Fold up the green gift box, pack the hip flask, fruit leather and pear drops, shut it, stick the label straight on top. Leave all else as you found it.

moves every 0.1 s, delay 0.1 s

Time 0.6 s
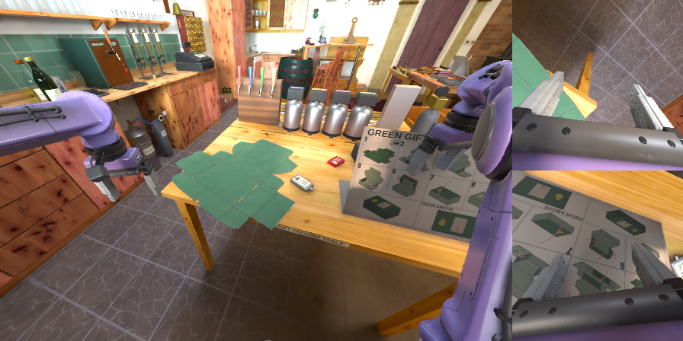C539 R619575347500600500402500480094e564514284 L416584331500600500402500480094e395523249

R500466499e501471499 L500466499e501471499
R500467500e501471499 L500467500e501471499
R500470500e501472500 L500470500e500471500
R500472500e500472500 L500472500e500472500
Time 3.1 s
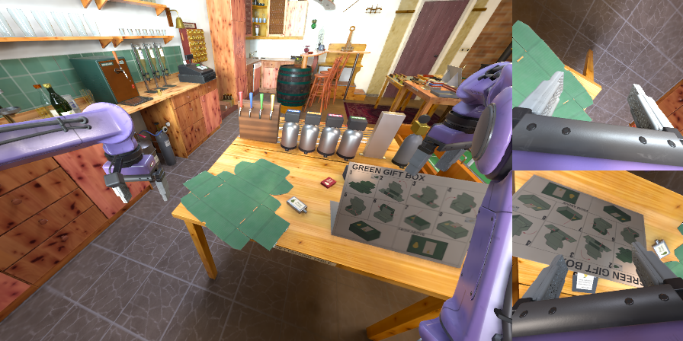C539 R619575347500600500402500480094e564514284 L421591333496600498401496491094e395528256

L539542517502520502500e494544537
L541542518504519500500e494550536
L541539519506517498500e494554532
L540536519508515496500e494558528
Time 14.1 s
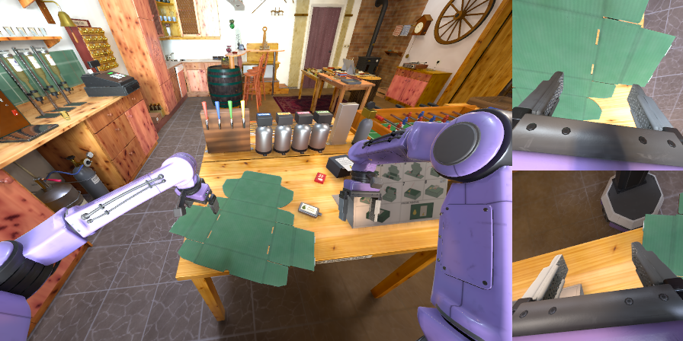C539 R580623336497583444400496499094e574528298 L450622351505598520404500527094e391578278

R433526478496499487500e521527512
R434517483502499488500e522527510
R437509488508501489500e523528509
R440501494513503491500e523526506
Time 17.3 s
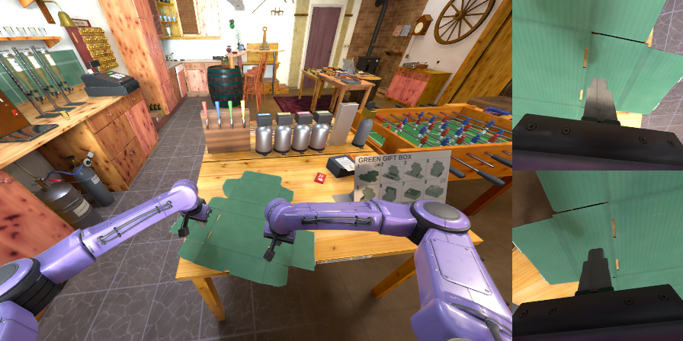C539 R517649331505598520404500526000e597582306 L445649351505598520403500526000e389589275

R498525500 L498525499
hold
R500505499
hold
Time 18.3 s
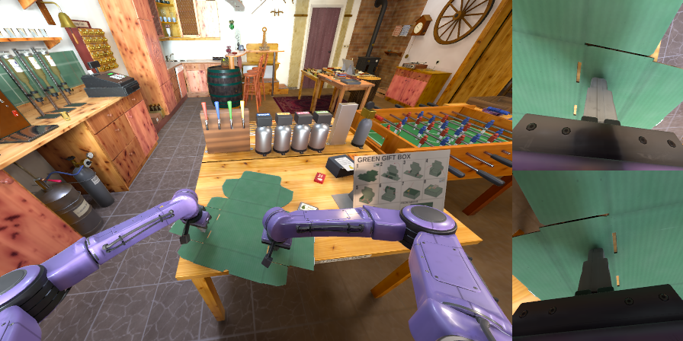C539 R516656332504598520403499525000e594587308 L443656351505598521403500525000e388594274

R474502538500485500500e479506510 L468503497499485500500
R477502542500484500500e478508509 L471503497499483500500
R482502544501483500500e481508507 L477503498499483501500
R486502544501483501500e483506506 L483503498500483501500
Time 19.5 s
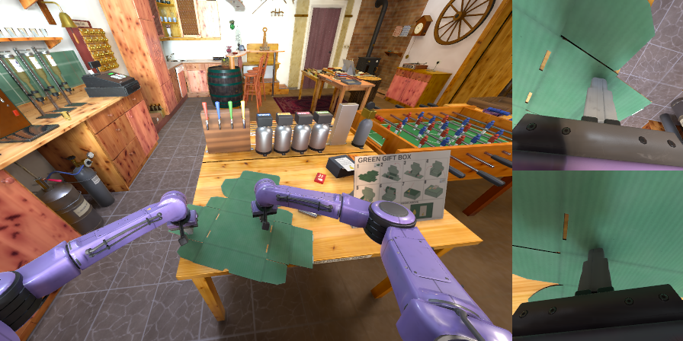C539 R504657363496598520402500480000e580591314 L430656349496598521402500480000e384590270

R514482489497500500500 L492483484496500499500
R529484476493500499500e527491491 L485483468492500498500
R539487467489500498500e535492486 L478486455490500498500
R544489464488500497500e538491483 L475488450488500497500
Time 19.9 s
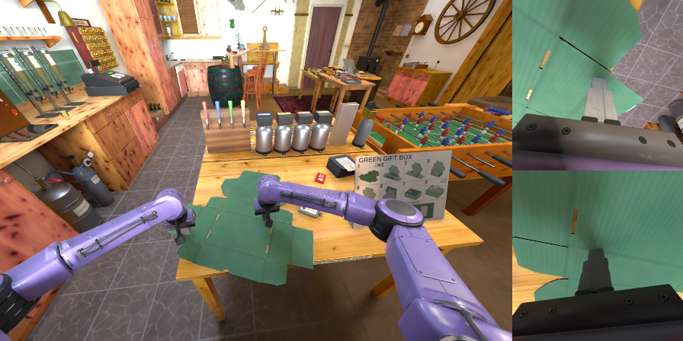C539 R508652361496598518402499480000e584588312 L428652344496598517402500480000e381589267

R545490463487500497500e536491482 L473490448487500497500
R543491464488500497500 L473490449487500497500
R532493473490500498500 L481493462
hold
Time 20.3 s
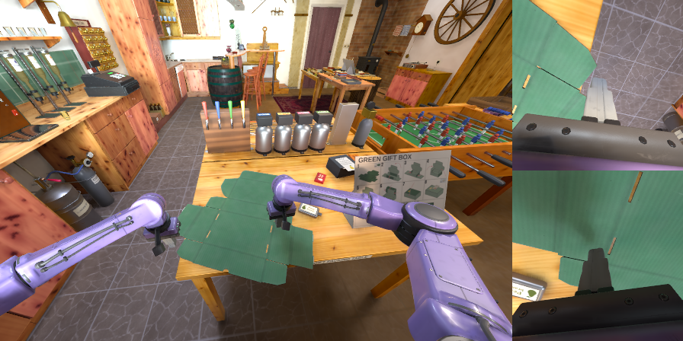C539 R521649350498600505402499480000e595585307 L420649329499600505402500480000e374585257

R508498493 L496499491497500500500
hold
hold
R500500499
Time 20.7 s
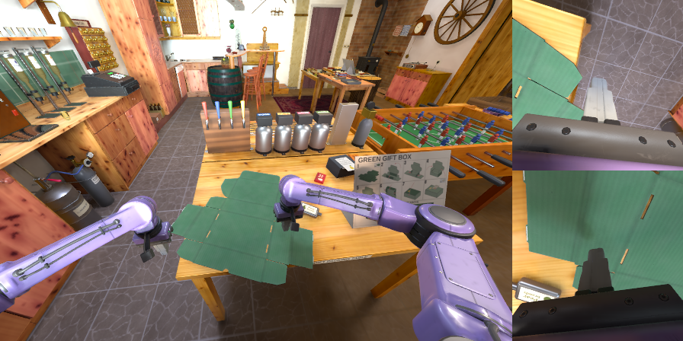C539 R526648346499600500402499480000e599584305 L418648323500600500402500479000e371584253

hold
hold
R501503480500506500500 L501502504500506500500
R502506461500513500500e516500488 L502505508500513500500
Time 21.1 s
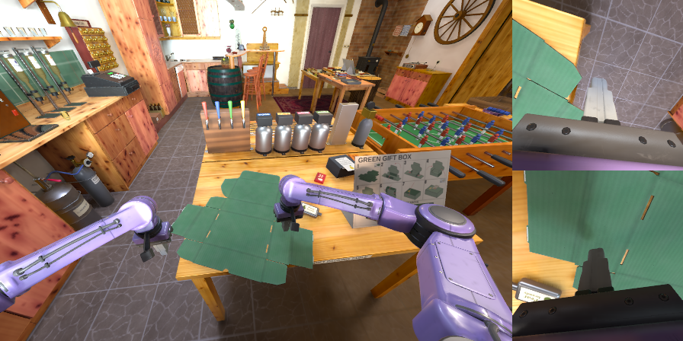C539 R526648346499600500402499480000e599584305 L418648323500600500402500479000e371584254

R503508444500519500500e522500483 L503507511500518500500
R504508437500521500500e522499482 L504508511500520500500
R504508435500522500500e520500482 L504509512500521500500e507510510
R504509436499521500500e516501484 L504509512500521500500
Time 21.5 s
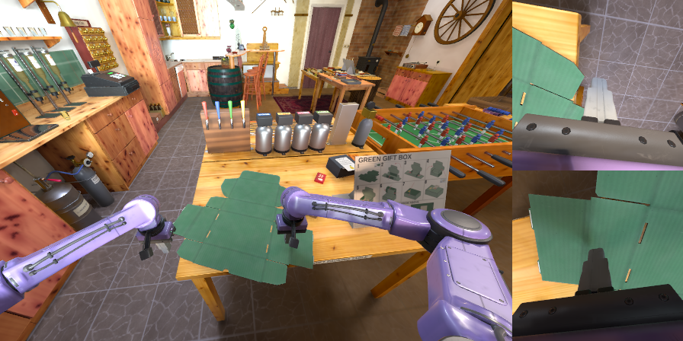C539 R527650332499600500400499496000e604584301 L418650326500600500400500495000e373585256

R503511440499520500500e514503486 L503510511500521500500
R503514447499518500500e510504489 L503511510500519500500
R501520462499513500500e506509493 L503517507500514500500
R499524479e501510498 L503521505
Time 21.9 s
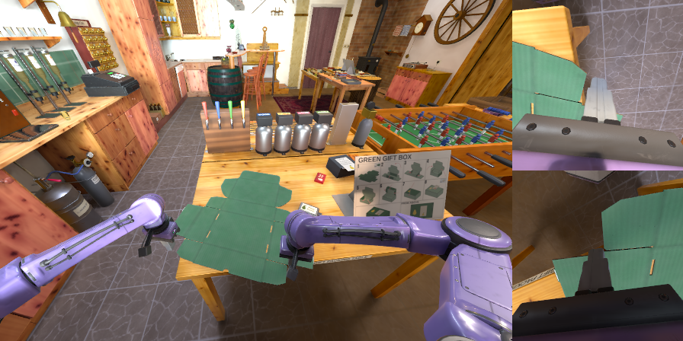C539 R528653313500600500402499518000e609584296 L419653330500600500402500518000e375588259

R494520492 L506518501
R491512500 L510511499
R491504501 L511503498
L510498497
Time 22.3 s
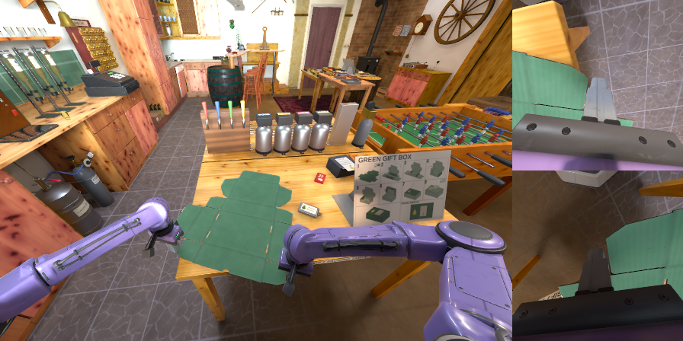C539 R527659307500600500403500525000e608587296 L421658330500600500403500525000e377591260

L506494498
L506491498
L507484498
L510478497
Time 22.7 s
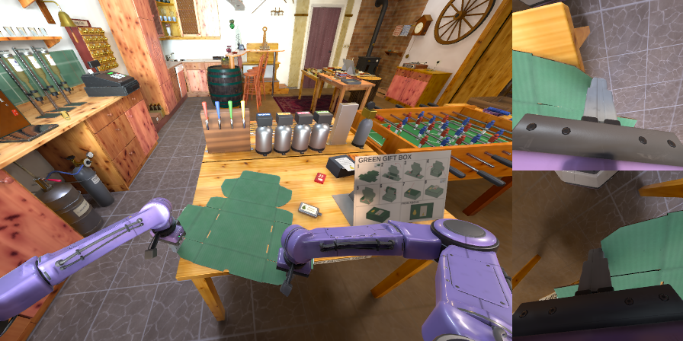C539 R526660308500600500403500525000e607587297 L423658330499600500403499525000e377590261

L514471496e500490503
L520468495e500490503
L526470495
L532475494
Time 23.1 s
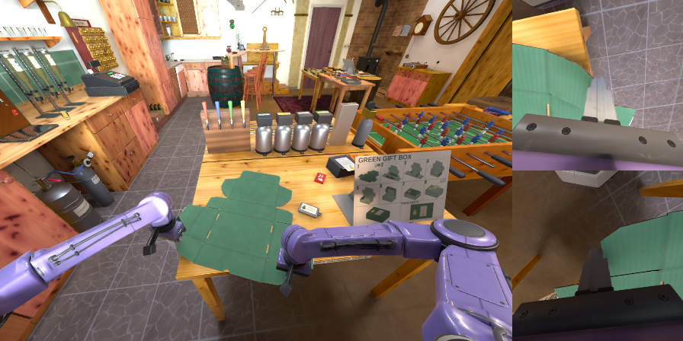C539 R526660308500600499403500525000e607587298 L425649329499600500403499524000e377587262

L538484495
L544495495
L547504495e517504520
L550512493e521509522
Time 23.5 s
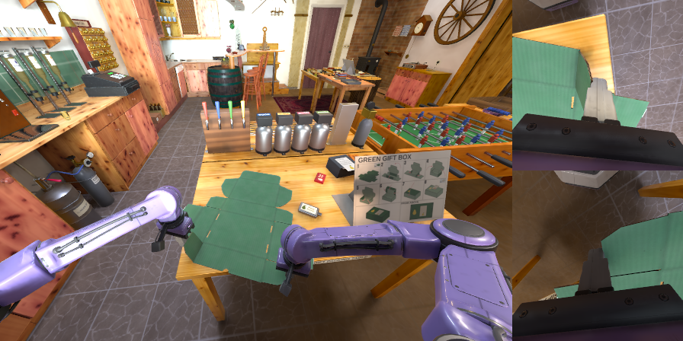C539 R525660308500600499403500525000e607588298 L434643328499600500403499525000e380584266

L547522493e522514521
L541529495e521516518
L529533497e516516512
R499500501 L518532498e512517507
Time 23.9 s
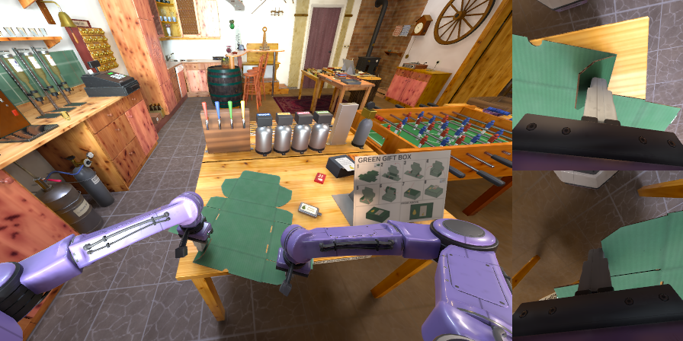C539 R525660308500600500403500525000e607588298 L451648326499600500403500525000e386587273

R498499501 L509523499
R496498502
R495494502
R495489502
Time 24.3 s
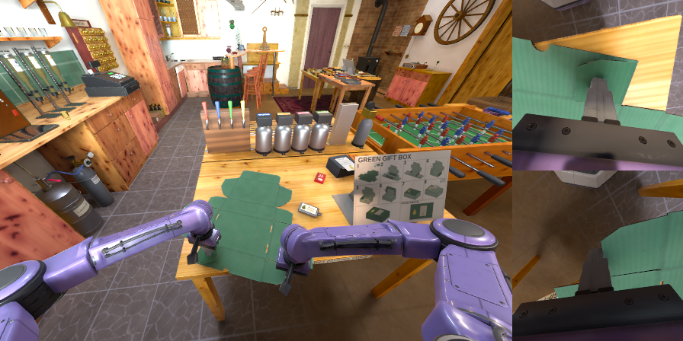C539 R525659308500600500403500525000e607587298 L455655326499600500403499525000e389591275

R493481502
R491474503
R487469504
R482467505e488488512
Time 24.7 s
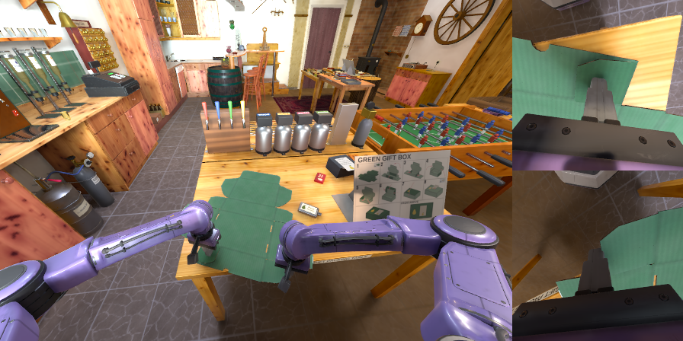C539 R524654308500600499403500525000e606585299 L455655326499600500403499525000e389591275

R476469507
R471474508
R465483511
R461493513e464500524
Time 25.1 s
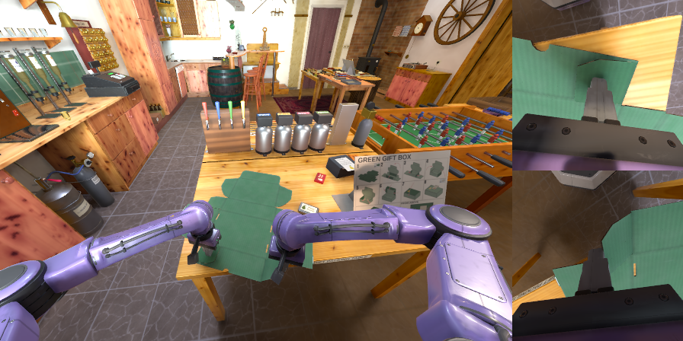C539 R518644310500600500403500525000e601581304 L455655326499600500403499525000e389591276

R455504515
R453512516
R455522515
R461529513e460517514
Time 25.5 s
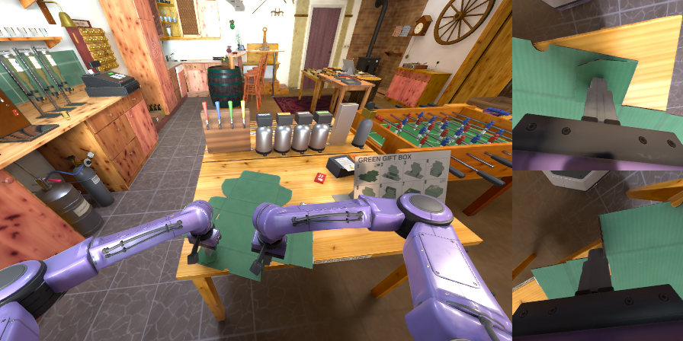C539 R507643313500600499403500525000e589581312 L455655326499600500403499525000e389591275

R472533509e473523507
R483533506
R492524503
hold
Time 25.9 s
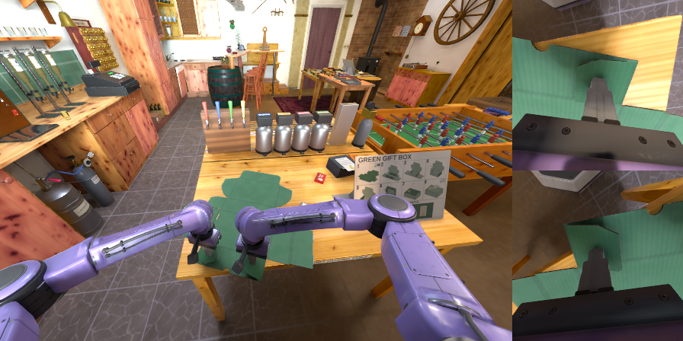C539 R495653317500600499403500525000e578587315 L455655326500600500403500525000e389591275

R499506501
hold
hold
R496503504500497500500 L497505500500497499500
R492503508500495500500 L493504500500495499500
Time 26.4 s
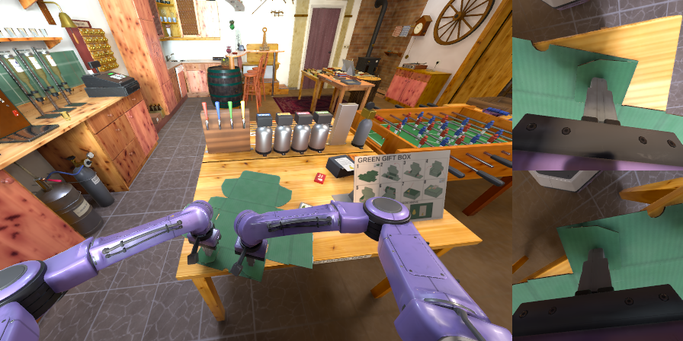C539 R494656318500600500403500525000e577589316 L455655326499600500403499525000e389591276

R487503514500491500500 L488504500500491500500
R484503520500489501500 L483505501499489500500
R483504526501486501500 L481505503499486500500
R485504528500485500500e489507501 L482505505499484500500e494500494
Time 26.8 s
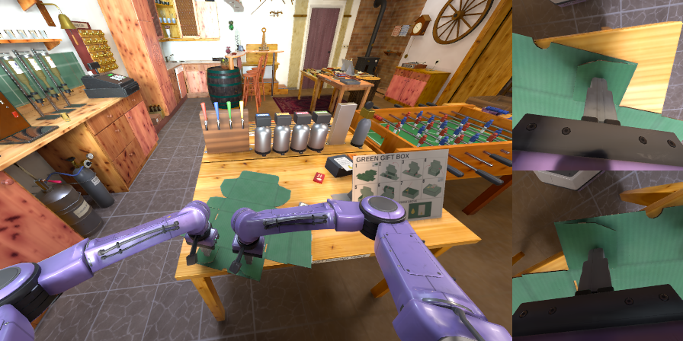C539 R490655320500600500402500517000e572589317 L452655326500600501402499517000e386591275

R491503531501484500500e492509500 L489504505499483500500
R497503533501484500500e493508500 L496504506499483501500
R502504534501484500500 L502505508499484500500
R505504535501484500500 L506504509499484500500
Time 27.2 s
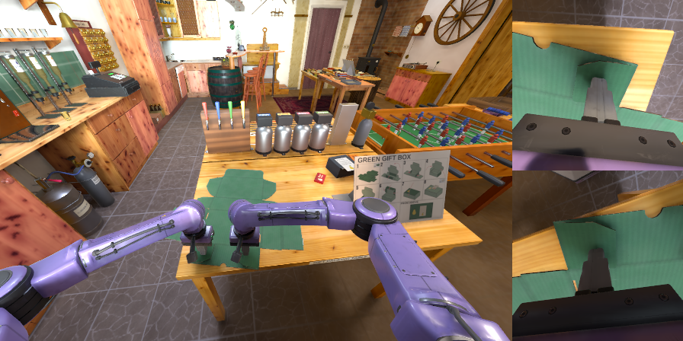C539 R488655327500600499400500502000e570590317 L449655327500600501400500502000e386590273

R507505535501485500500 L509505510500485500500
R508505532501487500500 L512505512500487500500
R507504524 L511505511500491500500
R506504513500495500500
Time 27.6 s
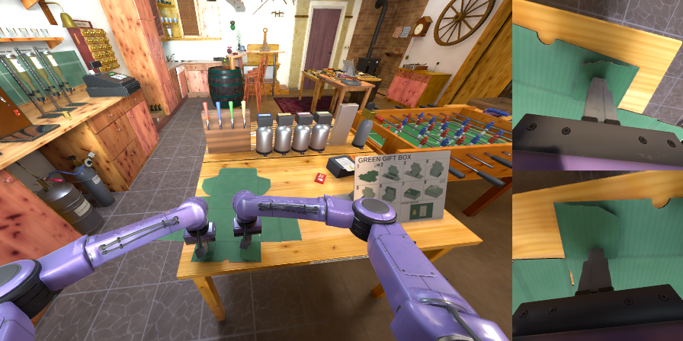C539 R490655338500600500401500483000e571591317 L451655330500600500401500484000e389589276

hold
hold
hold
hold
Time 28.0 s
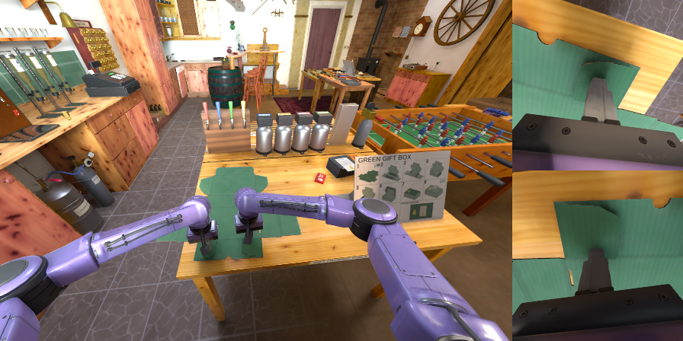C539 R491655340499600499402499479000e571591317 L453655331499600500402499480000e391589277

R498493501e497498501 L508494503
R494483500501502500500e496493502 L511484507501500499500
R494475511505507501500e496488503 L507476525505505500500e507493507
R500473525509512501500e500485502 L496473544509511501500e508493508
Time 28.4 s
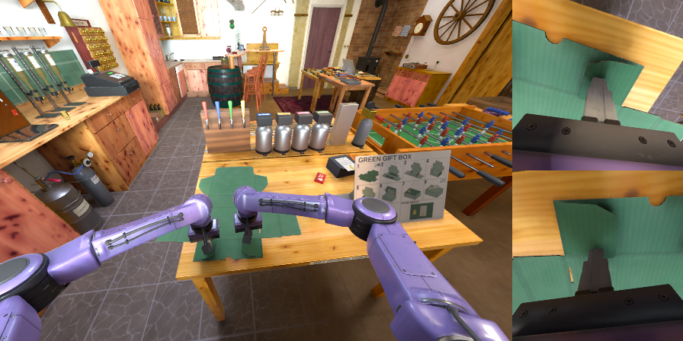C539 R490654339499600500402499479000e571590316 L454654330499600500402499480000e391588277

R510478540512513501500e507488501 L481478557512513501500e508499506
R521486551514511501500e514493498 L471485563514511501500e505503503
R532494557514507502500e521499495 L460494563514507501500e499505498
R540499559514504501500e525503493 L453499560515504501500e497506497
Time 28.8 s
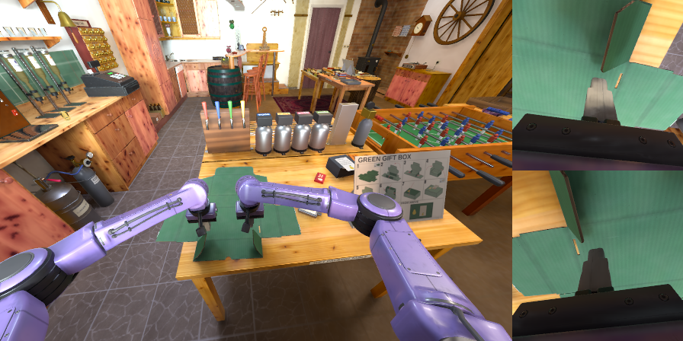C539 R493646352499599513400500493000e572586317 L449646348499599512400500492000e393587279

R545503559514502501500e527505491 L449502557515502501500e496507496
R547503559515501501500e526506491 L446503555515501501500e497508496
R547504559515500501500e524506491 L445504555515500501500e500508498
R547504559515500500500e521506491 L445504555516500502500e503508501
